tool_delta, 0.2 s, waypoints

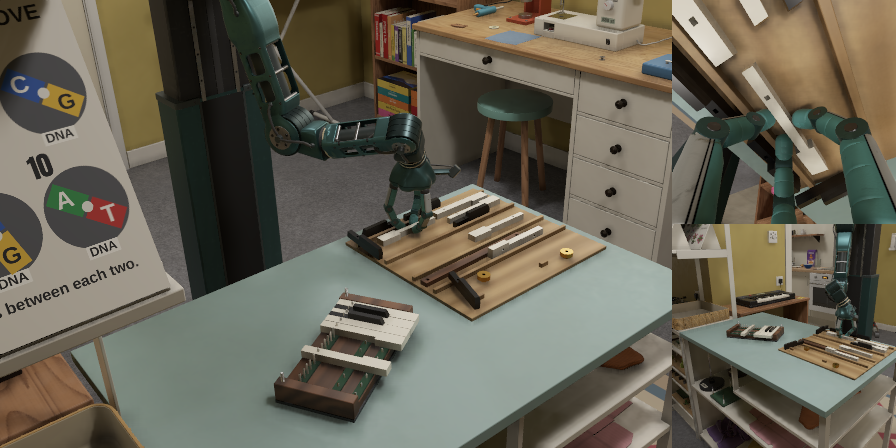R 114 811 1500, -6 100 -4, -40 -6 -92, 21, tips 0 -19 152, 16 9 152, -16 9 152. Base. Camera 836, -3 47 88, 100 6 0

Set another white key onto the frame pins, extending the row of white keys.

R500500500500500500493t500504500i497498500m504498500 B500500500
